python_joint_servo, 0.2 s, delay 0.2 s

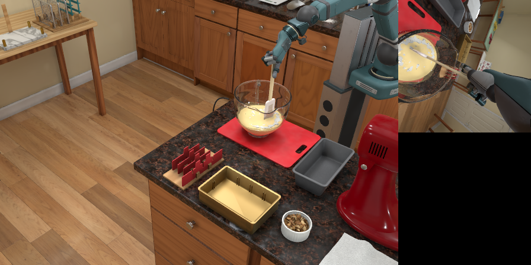R joints 96 24 78 24 -78, -40 -693 1223, -64 -51 -58, 72 -66 -23, 0, tips 66 95 79, 23 45 58, 5 45 54. Torso joints 642. Base. Camera 968 -1634 1915, -66 45 -60, 55 83 1
arm.servo_j([1.671, 0.422, 1.364, 0.426, -1.364])
arm.gripper.move(0.000)
arm.move_thumb(0.066, 0.095, 0.079)
arm.move_index(0.023, 0.045, 0.058)
arm.move_middle(0.005, 0.045, 0.054)
torso.move(0.642)
base.move(0.000, 0.000, 0.000)

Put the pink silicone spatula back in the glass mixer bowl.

arm.servo_j([1.726, 0.458, 1.387, 0.324, -1.502])
arm.move_thumb(0.065, 0.095, 0.080)
arm.move_index(0.023, 0.048, 0.055)
arm.move_middle(0.005, 0.048, 0.052)
